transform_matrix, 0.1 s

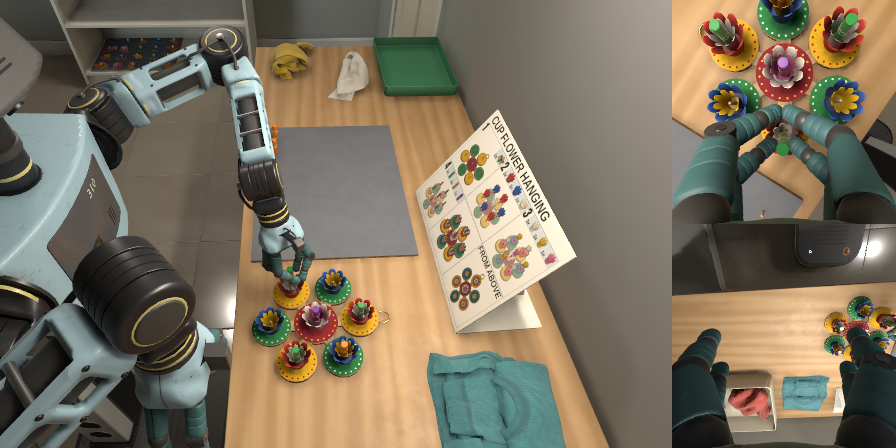R 352 -301 363, 0 0 -100, 0 100 0, 112, tips 19 -66 131, 19 66 131, -19 66 131, -19 -66 131. L 438 41 103, 23 -28 -93, -83 -56 -3, 0, tips 19 5 130, 19 -8 130, -19 -14 131, -19 12 130. Base. Camera 491 -485 881, 4 65 -76, 100 -2 3
right matrix: -1.000 0.000 -0.002 0.352 0.000 1.000 0.001 -0.301 0.002 0.001 -1.000 0.363; gripper: 0.112; thumb: 0.019 -0.066 0.131; index: 0.019 0.066 0.131; middle: -0.019 0.066 0.131; ring: -0.019 -0.066 0.131
left matrix: 0.515 -0.825 0.231 0.438 -0.775 -0.564 -0.285 0.041 0.365 -0.033 -0.930 0.103; gripper: 0.000; thumb: 0.019 0.005 0.130; index: 0.019 -0.008 0.130; middle: -0.019 -0.014 0.131; ring: -0.019 0.012 0.130
base: 0.000 0.000 0.000

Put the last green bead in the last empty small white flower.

right matrix: -1.000 0.000 -0.003 0.352 0.000 1.000 0.001 -0.301 0.003 0.001 -1.000 0.363
left matrix: 0.515 -0.825 0.231 0.437 -0.775 -0.564 -0.285 0.041 0.365 -0.032 -0.930 0.092; thumb: 0.019 0.003 0.129; index: 0.019 -0.005 0.129; middle: -0.019 -0.010 0.129; ring: -0.019 0.008 0.129
